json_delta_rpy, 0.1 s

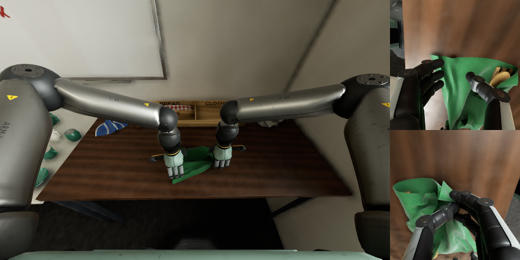R 462 -116 48, -1 0 -100, -100 -7 1, 0, tips 0 -2 143, 23 0 144, 0 13 148, -23 1 143. L 433 89 45, 0 0 -100, 98 19 0, 39, tips 0 29 145, 23 -28 147, 0 -27 147, -23 -28 147. Base. Head 0 46. Camera 136 0 615, 69 0 -72, 0 -100 0

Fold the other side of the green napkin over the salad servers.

{"right": {"index": {"index_x": 0.0, "index_y": -1.2, "index_z": 0.0}}, "left": {"position": {"x": -0.6, "y": -0.2, "z": -0.3}, "rotation": {"roll": 0.0, "pitch": 0.0, "yaw": 0.8}, "grip": 0.42}}
